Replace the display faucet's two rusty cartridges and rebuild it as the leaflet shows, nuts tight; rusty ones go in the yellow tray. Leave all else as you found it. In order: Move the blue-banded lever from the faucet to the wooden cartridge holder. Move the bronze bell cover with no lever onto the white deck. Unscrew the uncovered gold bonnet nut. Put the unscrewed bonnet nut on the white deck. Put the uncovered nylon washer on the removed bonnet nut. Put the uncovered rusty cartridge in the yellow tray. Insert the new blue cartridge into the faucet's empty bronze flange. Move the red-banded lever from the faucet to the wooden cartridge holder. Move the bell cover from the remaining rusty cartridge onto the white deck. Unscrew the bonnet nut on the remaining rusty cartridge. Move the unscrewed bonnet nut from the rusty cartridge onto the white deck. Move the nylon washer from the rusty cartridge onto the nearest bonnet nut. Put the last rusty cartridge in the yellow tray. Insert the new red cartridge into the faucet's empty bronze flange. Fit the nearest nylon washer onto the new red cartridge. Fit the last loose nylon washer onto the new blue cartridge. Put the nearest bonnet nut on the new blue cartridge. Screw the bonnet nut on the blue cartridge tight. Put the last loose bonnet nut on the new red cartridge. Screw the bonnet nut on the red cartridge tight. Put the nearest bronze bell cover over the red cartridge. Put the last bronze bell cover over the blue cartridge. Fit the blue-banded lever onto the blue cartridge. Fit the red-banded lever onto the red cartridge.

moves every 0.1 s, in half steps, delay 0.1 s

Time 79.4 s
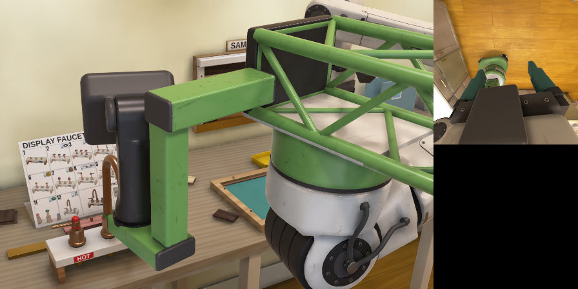C524 R557600494500600500575500566094e615555432

hold
R500506500
R500520500e500518500
R500536500e500536500
R500546500e500546500
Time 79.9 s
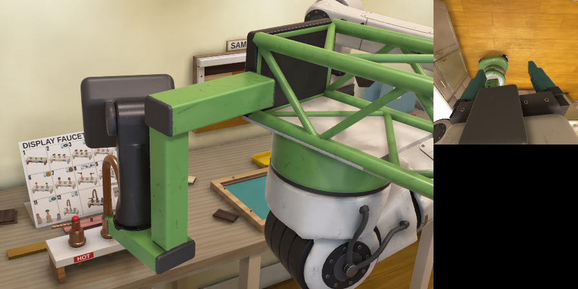C524 R557603494500600500575500566094e615557432

R500544500e500546500
R500538498e498542500
R500522498e498528500
hold
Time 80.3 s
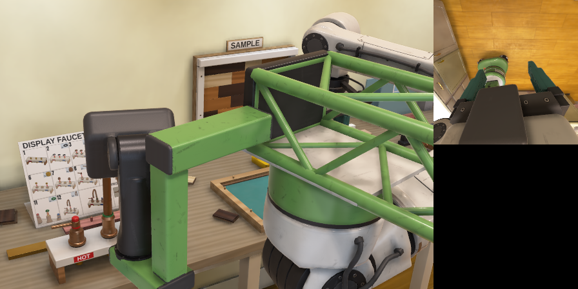C524 R557611494500600500575500567094e615566432

hold
hold
hold
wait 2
R500500500 B502497500
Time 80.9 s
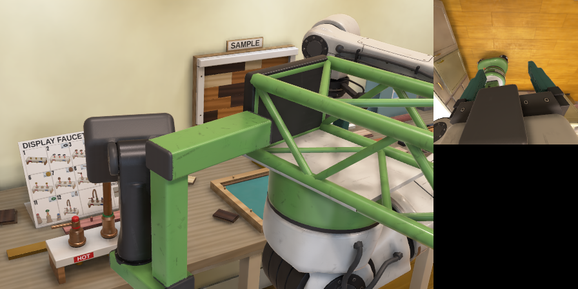C524 R557612494500600500575500566094e615568432

B506493501
B511488502
B516483503
B520478503
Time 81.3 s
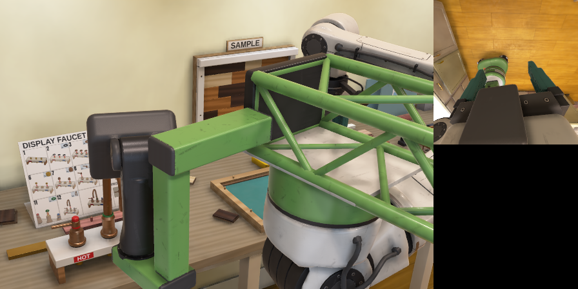C524 R557612497500600500575500567094e615568436

B523474503
B527470504
B531465505
B534462506
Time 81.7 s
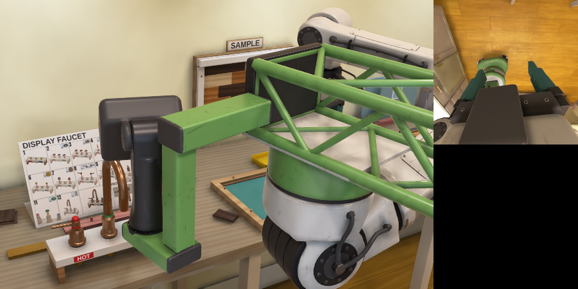C524 R557612512500600500574500568094e615568451

B537459506
B539456506
B541453507
B543452507
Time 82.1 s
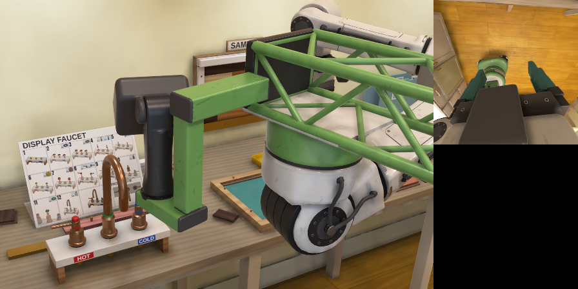C524 R556612536500600500573500569094e616568476

B545451507
B545450507
B545449508
B545449508
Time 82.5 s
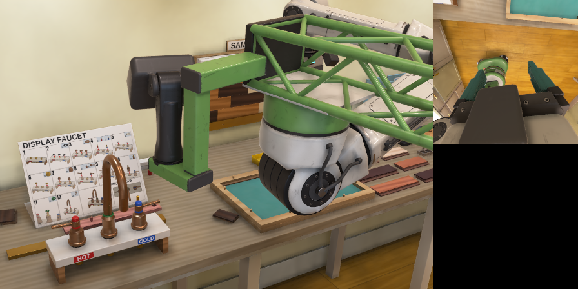C524 R555612564500600500571500570094e616568505

B545450507
B544452507
B542454507
B540455506
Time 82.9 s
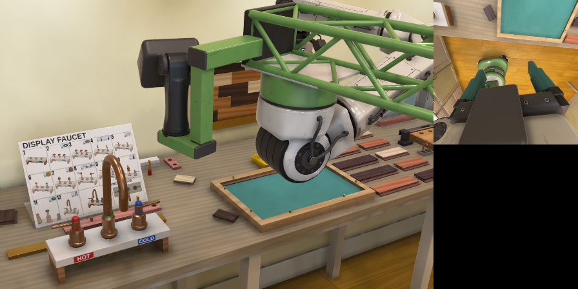C524 R553612589500600500570500572094e615568535

B538458506
B535461506
B531464505
B528468504
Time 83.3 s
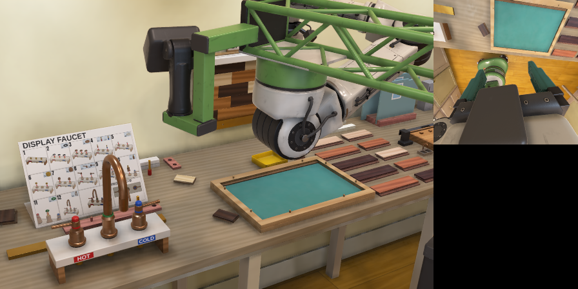C524 R550612617500600500568500573094e614568561

B525473504
B521477504
B516481503
B512486502
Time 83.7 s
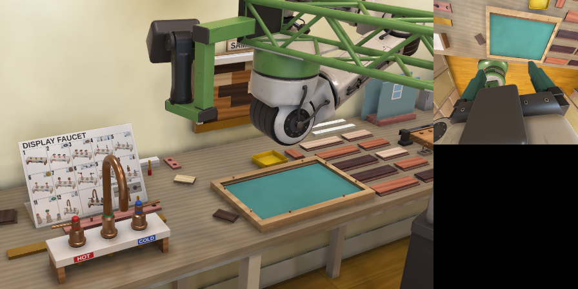C524 R549612633500600500567500574094e613568577

B508492501
B503496500
hold
hold
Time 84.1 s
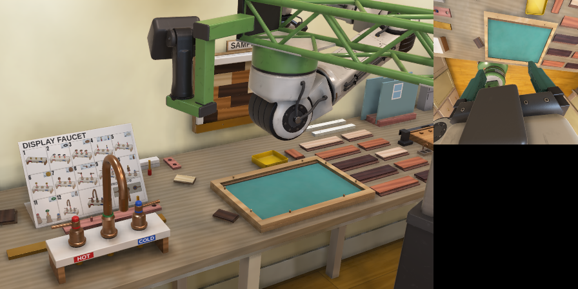C524 R548612638500600500567500574094e613568583

hold
hold
hold
E501507
E505529
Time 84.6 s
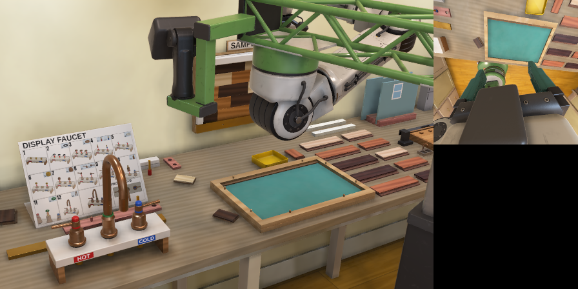C524 R549612638500600500567500574094e613568583

E511557
E515578
E515579
E511559
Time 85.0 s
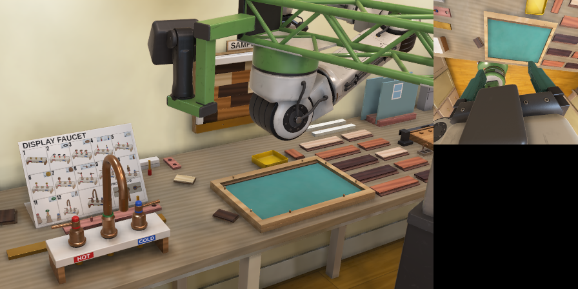C524 R549612638500600500567500574094e613568583

hold
hold
hold
hold
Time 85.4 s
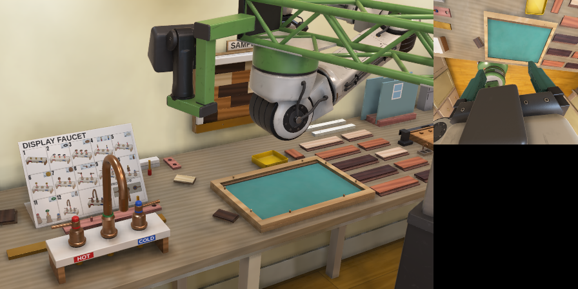C524 R549612638500600500567500574094e613568583

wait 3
R500500500
R497502501501498503500
R493508506501496503500
R488514508502492505500e499508506
R482518510503490508500e503512503
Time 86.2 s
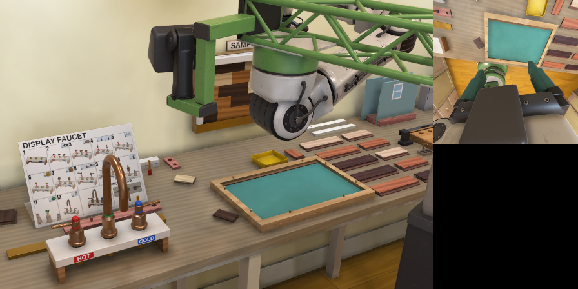C524 R548612638499600500566501575094e613569584

R479522512506488511500e505518504
R473528516507484514500e506524507
R467532518506482516500e507528510
R463536518507478519500e506532511
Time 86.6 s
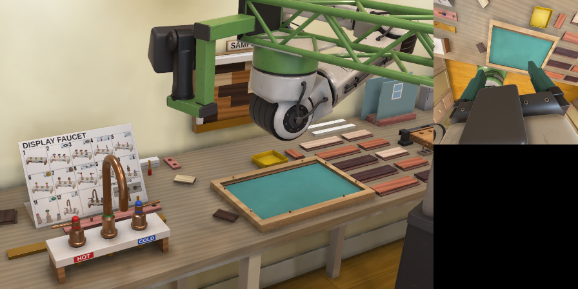C524 R544617641493600503560502580094e614572585

R457538518511476520500e506536511
R450540517512474521500e506538511
R443540518515472525500e505544513
R437542517516468527500e505550513
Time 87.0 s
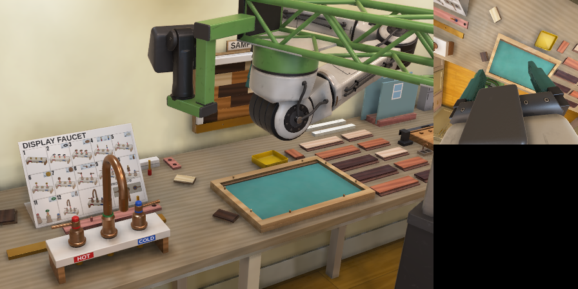C524 R534626645476597507543504590094e615579588

R430542514520466529500e505556513
R424540511523464531500e503558512
R418536506526464534500e501560512
R412532499528462535500e499564513
